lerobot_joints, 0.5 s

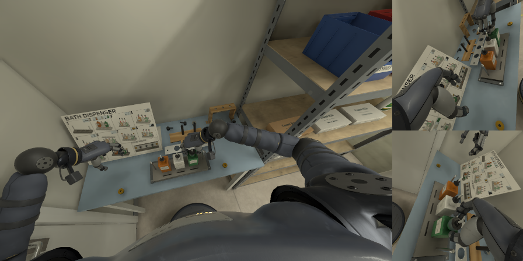R joints 35 42 -62 116 54 -58 -8, 404 -65 144, 0 -1 -100, 36 93 -1, 38, tips 15 21 124, 24 74 126, 6 73 125, -10 40 62, -22 40 57. L joints -4 44 5 125 63 -78 -21, 411 274 216, 0 0 -100, -71 71 0, 62, tips 15 -8 125, 24 -85 125, 6 -85 125, -10 -40 66, -21 -39 60. Torso joints 899. Base. Camera 120 -17 739, 56 -13 -82, -23 -97 0
{"right_j1.pos": 34.7, "right_j2.pos": 42.0, "right_j3.pos": -62.4, "right_j4.pos": 115.8, "right_j5.pos": 54.0, "right_j6.pos": -57.6, "right_j7.pos": -8.0, "right_grip.pos": 39, "right_thumb_x.pos": 14.9, "right_thumb_y.pos": 20.5, "right_thumb_z.pos": 124.3, "right_index_x.pos": 24.1, "right_index_y.pos": 73.5, "right_index_z.pos": 125.6, "right_middle_x.pos": 6.0, "right_middle_y.pos": 73.2, "right_middle_z.pos": 125.5, "right_ring_x.pos": -9.8, "right_ring_y.pos": 40.2, "right_ring_z.pos": 62.2, "right_little_x.pos": -22.0, "right_little_y.pos": 40.5, "right_little_z.pos": 56.9, "left_j1.pos": -4.4, "left_j2.pos": 43.7, "left_j3.pos": 4.6, "left_j4.pos": 124.7, "left_j5.pos": 62.7, "left_j6.pos": -78.5, "left_j7.pos": -21.3, "left_grip.pos": 64, "left_thumb_x.pos": 15.1, "left_thumb_y.pos": -8.2, "left_thumb_z.pos": 124.5, "left_index_x.pos": 24.2, "left_index_y.pos": -85.2, "left_index_z.pos": 125.4, "left_middle_x.pos": 6.3, "left_middle_y.pos": -84.9, "left_middle_z.pos": 125.2, "left_ring_x.pos": -10.3, "left_ring_y.pos": -40.2, "left_ring_z.pos": 66.4, "left_little_x.pos": -21.4, "left_little_y.pos": -39.1, "left_little_z.pos": 59.8, "t1.pos": 898.5, "forward.pos": 0.0, "left.pos": 0.0, "turn_left.pos": 0.0}

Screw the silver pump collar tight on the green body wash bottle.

{"right_j1.pos": 49.9, "right_j2.pos": 32.4, "right_j3.pos": -70.4, "right_j4.pos": 94.5, "right_j5.pos": 92.3, "right_j6.pos": -77.4, "right_j7.pos": -75.2, "right_grip.pos": 39, "right_thumb_x.pos": 14.9, "right_thumb_y.pos": 21.5, "right_thumb_z.pos": 124.3, "right_index_x.pos": 24.2, "right_index_y.pos": 73.4, "right_index_z.pos": 125.6, "right_middle_x.pos": 6.0, "right_middle_y.pos": 73.0, "right_middle_z.pos": 125.5, "right_ring_x.pos": -9.8, "right_ring_y.pos": 40.1, "right_ring_z.pos": 65.6, "right_little_x.pos": -21.5, "right_little_y.pos": 40.0, "right_little_z.pos": 58.2, "left_j1.pos": -4.4, "left_j2.pos": 43.7, "left_j3.pos": 4.7, "left_j4.pos": 124.6, "left_j5.pos": 62.8, "left_j6.pos": -78.4, "left_j7.pos": -21.4, "left_grip.pos": 64, "left_thumb_x.pos": 15.0, "left_thumb_y.pos": -8.5, "left_thumb_z.pos": 124.5, "left_index_x.pos": 24.2, "left_index_y.pos": -86.0, "left_index_z.pos": 125.4, "left_middle_x.pos": 6.3, "left_middle_y.pos": -84.8, "left_middle_z.pos": 125.2, "left_ring_x.pos": -10.4, "left_ring_y.pos": -40.3, "left_ring_z.pos": 65.8, "left_little_x.pos": -21.1, "left_little_y.pos": -39.1, "left_little_z.pos": 60.0, "t1.pos": 898.5, "forward.pos": 0.0, "left.pos": 0.0, "turn_left.pos": 0.0}
